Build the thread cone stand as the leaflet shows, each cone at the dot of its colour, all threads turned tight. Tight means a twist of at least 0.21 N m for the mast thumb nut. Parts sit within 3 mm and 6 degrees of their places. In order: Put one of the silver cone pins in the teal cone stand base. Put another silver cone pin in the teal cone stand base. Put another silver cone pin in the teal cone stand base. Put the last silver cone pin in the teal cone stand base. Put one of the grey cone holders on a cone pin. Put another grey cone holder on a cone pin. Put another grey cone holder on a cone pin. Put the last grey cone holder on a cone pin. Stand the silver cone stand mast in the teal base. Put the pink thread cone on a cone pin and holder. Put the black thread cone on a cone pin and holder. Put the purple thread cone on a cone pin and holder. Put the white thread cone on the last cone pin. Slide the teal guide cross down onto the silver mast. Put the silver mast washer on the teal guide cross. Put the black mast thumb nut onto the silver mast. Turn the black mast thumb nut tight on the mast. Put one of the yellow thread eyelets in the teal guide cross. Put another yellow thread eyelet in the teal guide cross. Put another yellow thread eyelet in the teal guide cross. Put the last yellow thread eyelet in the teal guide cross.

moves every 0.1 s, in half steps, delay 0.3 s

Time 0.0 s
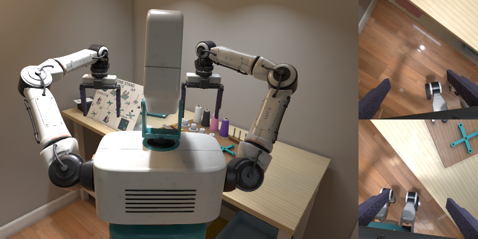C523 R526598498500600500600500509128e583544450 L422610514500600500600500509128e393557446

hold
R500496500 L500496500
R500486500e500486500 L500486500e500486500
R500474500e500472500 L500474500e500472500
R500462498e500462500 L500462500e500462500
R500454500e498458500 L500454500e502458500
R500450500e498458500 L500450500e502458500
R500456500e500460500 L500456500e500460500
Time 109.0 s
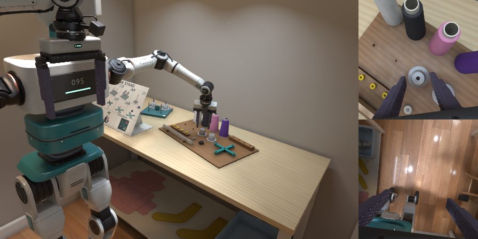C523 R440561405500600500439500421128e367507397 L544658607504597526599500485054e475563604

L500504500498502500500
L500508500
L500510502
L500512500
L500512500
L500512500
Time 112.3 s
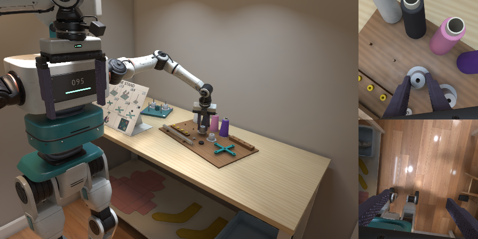C523 R441561405500600500439500421128e367507397 L543660608504597525599500486035e474562604

L413480589500442502500
L413480589502442502500
L413480589500442500500
L413480591500442500500e462490512
L413480589500442500500e466498512
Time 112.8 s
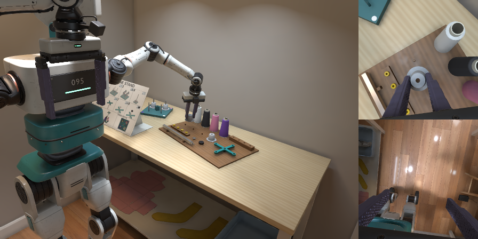C523 R440561405500600500439500421128e367507397 L522652630491597523594500534035e461552610

L413482587500442502500e474502508
L413480587502442502500
L415480585502444502500
L421482583500446500500
L429488575500452500500
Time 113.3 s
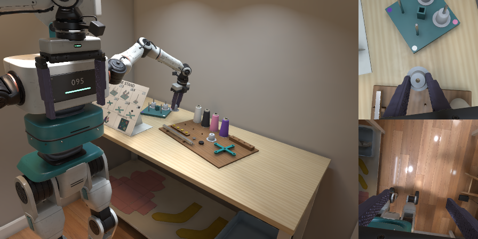C523 R440561405500600500439500421128e367507397 L498646655480597515560500580035e451549613

L452506550502468502500
L478522526502484502500
L492518512
L498506504502500500500
L500500502
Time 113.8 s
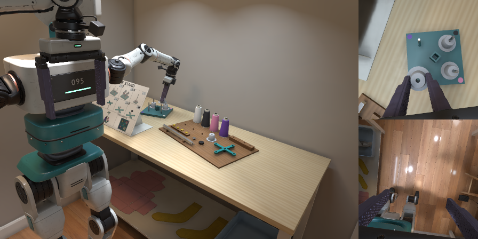C523 R440561406500600500439500421128e367507397 L478644675475597503517501598035e452558614

hold
hold
hold
L500502500
L500506502
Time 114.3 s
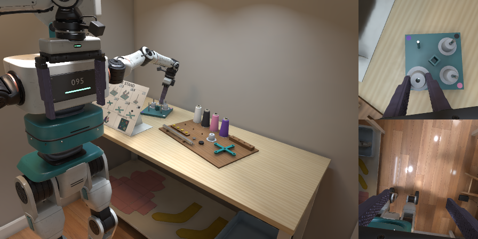C523 R440561405500600500439500421128e367507397 L477646677475597504515500599035e453561614

L500508502
L500510502
L500508502
L502508500
hold
L500502500
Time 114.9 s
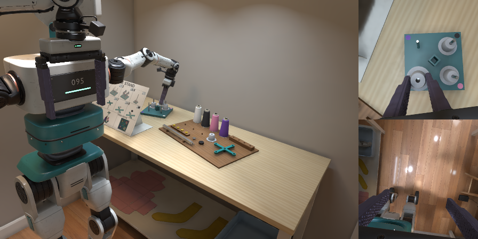C523 R440561405500600500439500421128e367507397 L477648677475597503515500599035e454563614

hold
hold
L500516500
L500532500
L502538500
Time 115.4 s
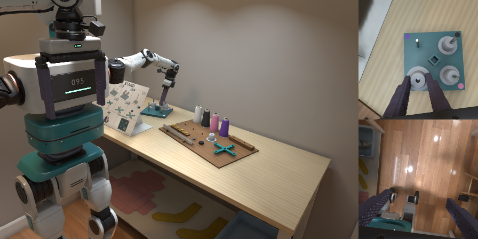C523 R440561405500600500439500421128e367507397 L477649677475597504515500599035e454564614

L500538502502500500500e500536500
L500538502e500542500
L500536500e506540496
L500528500e512532494
L500520500e510524496
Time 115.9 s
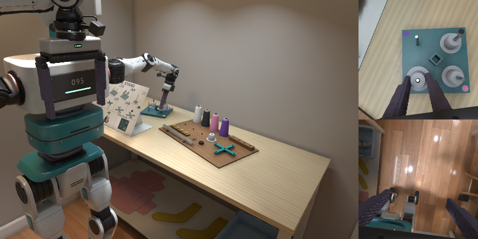C523 R440561405500600500439500421128e367507397 L477657677475597504515500599035e455571614

L502510500e506514498
Le504504500
L500500500
hold
hold
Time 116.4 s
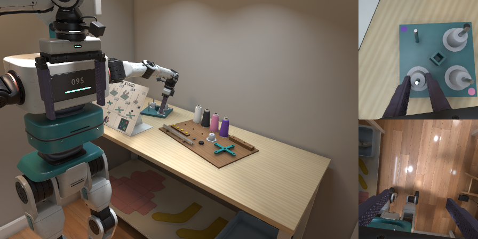C523 R440561405500600500439500421128e367506396 L477664677475597504515500599035e457578612

hold
L500500500500500500520
hold
hold
hold
hold
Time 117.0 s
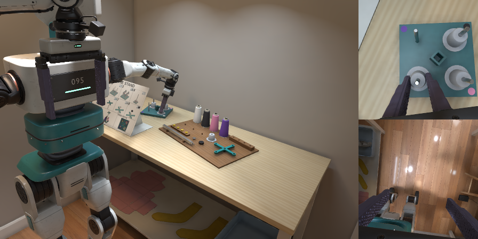C523 R440561405500600500439500421128e367506396 L477664677475597504515500599035e457578612

hold
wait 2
L500474500
L500446500
L502430494500502500500
L508424488500508500500e464434510
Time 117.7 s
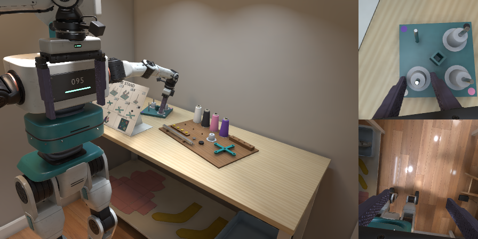C523 R440561405500600500439500421128e367506396 L477663677475597504515500599055e457578612

L524444472502522500500
L546480450504540500500
L562502434504554502500
L571510429504560502500
L573510425504562502500e498480496
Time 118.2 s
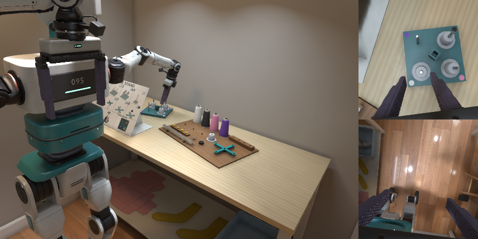C523 R440561405500600500439500421128e367506396 L481646673476597509528498596055e448561616

L575510423506564502500e504488496
L575510423506564500500e512492496
L575510423504564502500e520496494
L577510421504564502500e526500494
L579510421504562502500e530502492
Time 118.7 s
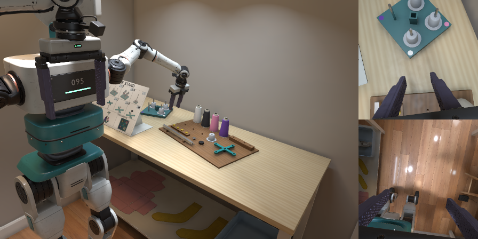C523 R440561405500600500439500421128e367507397 L501649652485595528577494563055e446552615

L579508421504562502500e532508492
L577510419506564502500e532514492
L579510419506564500500e536514490
L579510419504564500500e540520488
L577508417504564502500
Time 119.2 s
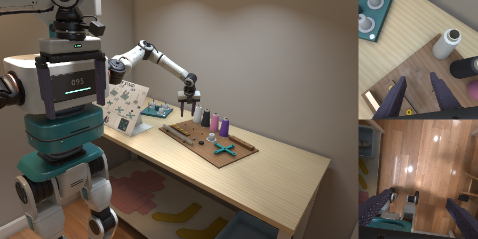C523 R440561405500600500439500421128e367507397 L523651630503593536600495506055e454553613

L577508417506562502500
L577510417506562500500
L575510419504562500500
L563512430504552502500
L542518452504536500500
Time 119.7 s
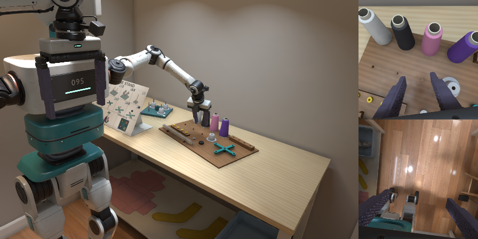C523 R440561405500600500439500421128e367507397 L544654606523591533585498447055e465558609

L524522472502520498500
L510512490500508500500
hold
hold
hold
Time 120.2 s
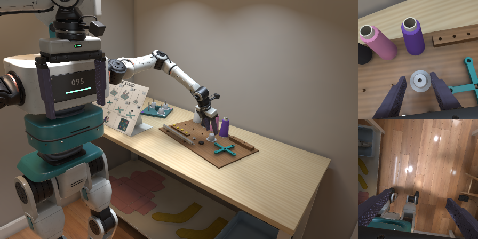C523 R440561405500600500439500421128e367507397 L557658592534591526560501420055e474563605

hold
L500502500
L498506498500500498500
L498508496498502498500
L498510498
L498510498
L498510498
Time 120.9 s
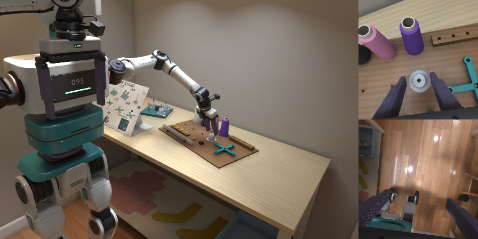C523 R440561405500600500439500421128e367507397 L557659592534590525560500420055e474563604

L500510500
L500510500
L500510500
L502510500
L500510500
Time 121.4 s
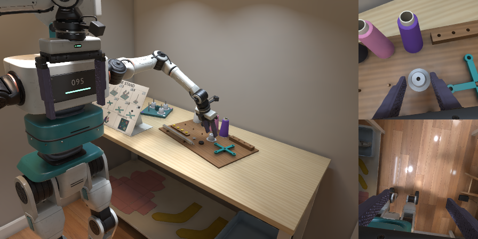C523 R440561405500600500439500421128e367507397 L557661592535591525559499419055e475563604

L500510500
L500510500
L500512500
L500510500
hold
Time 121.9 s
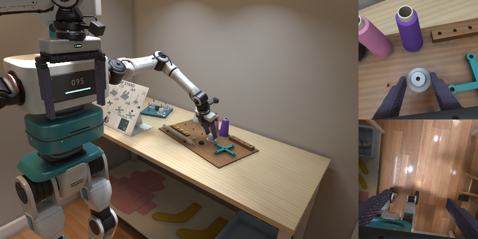C523 R440561405500600500439500421128e367507397 L557664592535591524559499419055e476564603

hold
L500500500500500500460
L500500500500500500460
L500500500500500500460
L500500500500500500460
L500500500500500500490
